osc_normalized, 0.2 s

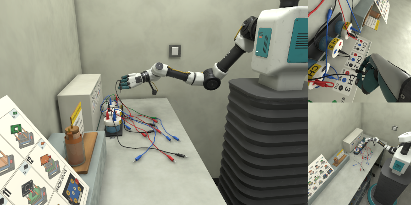R 658 -367 190, 91 -31 -27, 33 94 6, 0, tips 17 37 105, 18 58 108, 7 45 63, -10 43 56, -22 42 51. Base. Camera 599 842 512, -11 -94 -33, -99 12 0

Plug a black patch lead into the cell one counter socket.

[0.090, -0.083, -0.110, 0.025, 0.000, -0.020, 1.00, 0.002, 0.007, 0.000, 0.000, 0.000, 0.000, 0.000, 0.000, 0.000, 0.000, 0.000, 0.000, 0.000, 0.000, 0.000, 0.000, 0.000, 0.000]
